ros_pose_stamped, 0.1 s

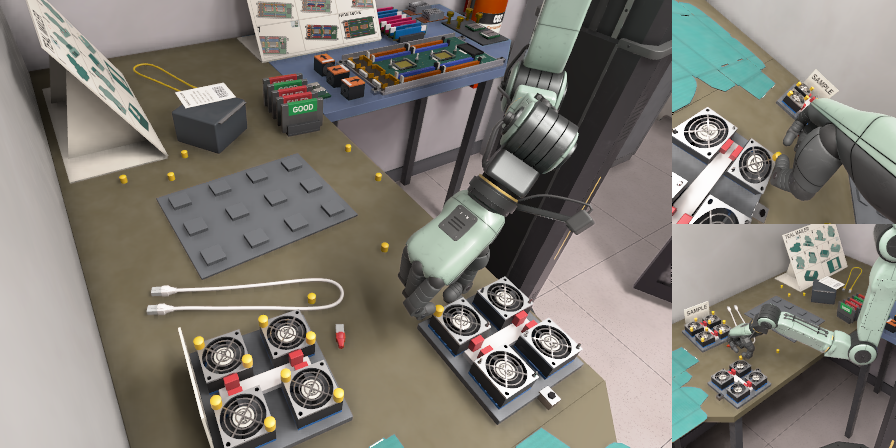R 509 188 65, 0 0 -100, 100 -9 0, 8, tips 22 37 128, 24 76 131, 8 52 89, -14 48 79. Base. Camera 889 398 594, -48 -55 -69, -79 61 5
pose: {position: {x: 0.5087, y: 0.1882, z: 0.0650}, orientation: {x: -0.738, y: -0.675, z: -0.001, w: 0.002}}
gripper: {position: 0.0081}
thumb: {thumb_x: 0.0225, thumb_y: 0.0366, thumb_z: 0.1283}
index: {index_x: 0.0238, index_y: 0.0755, index_z: 0.1307}
middle: {middle_x: 0.0078, middle_y: 0.0522, middle_z: 0.0891}
ring: {ring_x: -0.0136, ring_y: 0.0483, ring_z: 0.0795}
base: {forward: 0.0000, left: 0.0000, turn_left: 0.000}

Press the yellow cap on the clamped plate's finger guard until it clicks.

pose: {position: {x: 0.5168, y: 0.1881, z: 0.0639}, orientation: {x: -0.737, y: -0.675, z: 0.000, w: 0.002}}
thumb: {thumb_x: 0.0225, thumb_y: 0.0358, thumb_z: 0.1284}
index: {index_x: 0.0240, index_y: 0.0755, index_z: 0.1306}
middle: {middle_x: 0.0078, middle_y: 0.0528, middle_z: 0.0887}
ring: {ring_x: -0.0136, ring_y: 0.0483, ring_z: 0.0796}
